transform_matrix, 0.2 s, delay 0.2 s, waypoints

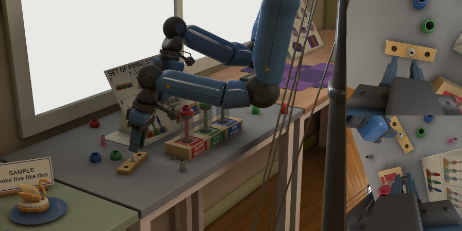R 453 92 1044, 14 28 -95, 90 -44 0, 12. L 498 242 937, 25 -3 -97, -11 -99 0, 31. Base. Camera -10 1684 1554, 25 -91 -33, -97 -25 -3
right matrix: 0.422 0.896 0.140 0.453 0.851 -0.445 0.278 0.092 0.312 0.002 -0.950 1.044; gripper: 0.012
left matrix: 0.962 -0.107 0.250 0.498 -0.104 -0.994 -0.026 0.242 0.252 -0.001 -0.968 0.937; gripper: 0.031
base: 0.000 0.000 0.000

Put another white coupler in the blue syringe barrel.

right matrix: 0.423 0.896 0.133 0.382 0.853 -0.443 0.275 0.001 0.305 -0.002 -0.952 1.058; gripper: 0.000
left matrix: 0.946 -0.116 0.302 0.522 -0.109 -0.993 -0.039 0.221 0.305 0.004 -0.952 0.913
